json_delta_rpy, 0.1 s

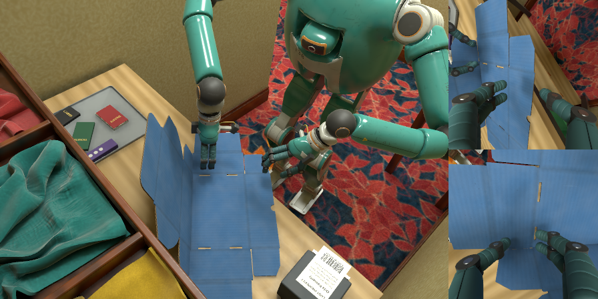R 613 -26 804, 14 3 -99, 65 75 12, 40, tips 0 -29 146, 12 27 147, -12 28 147. L 513 151 812, 40 -42 -81, -57 58 -58, 53, tips 0 35 145, 12 -35 146, -12 -34 146. Base. Camera 1088 451 1669, -48 -41 -77, -67 74 2

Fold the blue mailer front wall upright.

{"right": {"position": {"x": 0.0, "y": 2.9, "z": -5.7}, "rotation": {"roll": -0.4, "pitch": 2.0, "yaw": -1.3}}, "left": {"position": {"x": 1.5, "y": -1.3, "z": -9.7}}}
